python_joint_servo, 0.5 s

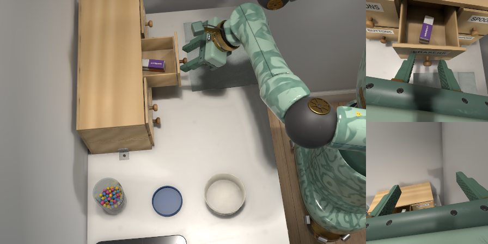R joints 69 1 5 131 56 -146 -129, 552 -284 421, 97 -8 -21, -7 -100 6, 110. L joints 110 -4 -107 81 -145 79 66, 601 -104 132, 67 -11 -74, -17 -98 -1, 46. Torso joints 258. Camera 617 507 1119, 1 -41 -91, -100 8 -4
right.servo_j([1.212, 0.016, 0.089, 2.291, 0.984, -2.549, -2.256])
right.gripper.move(0.110)
left.servo_j([1.927, -0.072, -1.870, 1.417, -2.525, 1.374, 1.144])
left.gripper.move(0.046)
torso.move(0.258)

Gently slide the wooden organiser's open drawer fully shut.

right.servo_j([1.212, 0.018, 0.089, 2.290, 0.983, -2.546, -2.257])
left.servo_j([1.870, -0.118, -1.842, 1.160, -2.456, 1.264, 0.984])
